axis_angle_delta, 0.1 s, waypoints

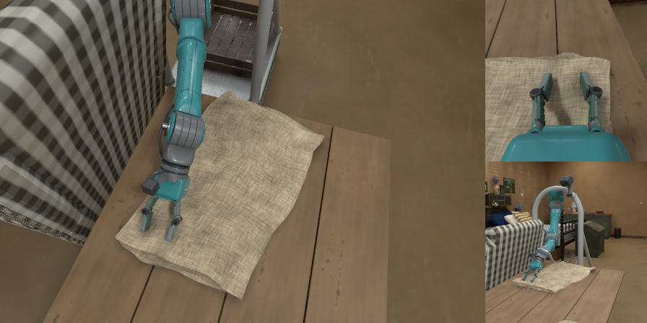R 1207 217 839, 84 -4 -54, -5 -100 0, 50. Camera 1294 415 1463, -44 -9 -89, -27 96 4

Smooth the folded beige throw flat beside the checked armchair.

position: 0.9 -0.2 -0.3; rotation: -0.48 0.82 -0.32 0.3; gripper: 5.0
